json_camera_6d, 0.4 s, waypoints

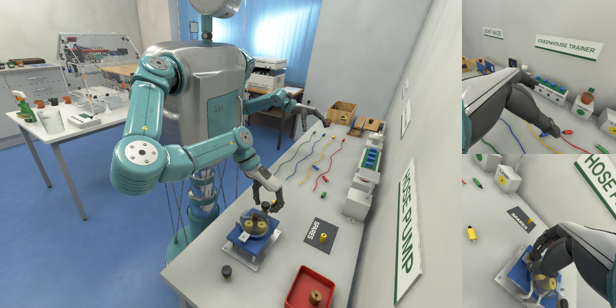R 107 156 677, -4 87 49, 86 28 -42, 32, tips 15 23 124, 24 70 125, 6 71 125. L 388 -125 1002, 31 90 -29, -94 24 -26, 96, tips 15 12 123, 21 -106 124, 4 -106 125. Base. Camera 575, 4 -87 -49
{"right": {"position": [0.107, 0.156, 0.677], "rotation": [0.503, -0.406, 0.763, 0.863, 0.277, -0.422], "gripper": 0.032, "thumb": [0.015, 0.023, 0.124], "index": [0.024, 0.070, 0.125], "middle": [0.006, 0.071, 0.125]}, "left": {"position": [0.388, -0.125, 1.002], "rotation": [0.167, -0.355, -0.920, -0.936, 0.235, -0.260], "gripper": 0.096, "thumb": [0.015, 0.012, 0.123], "index": [0.021, -0.106, 0.124], "middle": [0.004, -0.106, 0.125]}, "base": [0.000, 0.000, 0.000]}

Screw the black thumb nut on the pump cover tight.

{"right": {"position": [0.107, 0.156, 0.676], "rotation": [-0.284, -0.481, 0.830, 0.958, -0.103, 0.268], "gripper": 0.032, "thumb": [0.015, 0.023, 0.125], "index": [0.024, 0.069, 0.125], "middle": [0.006, 0.071, 0.125]}, "left": {"position": [0.388, -0.125, 1.002], "rotation": [0.168, -0.354, -0.920, -0.936, 0.235, -0.261], "gripper": 0.096, "thumb": [0.015, 0.012, 0.123], "index": [0.021, -0.106, 0.124], "middle": [0.004, -0.106, 0.125]}, "base": [0.000, 0.000, 0.000]}
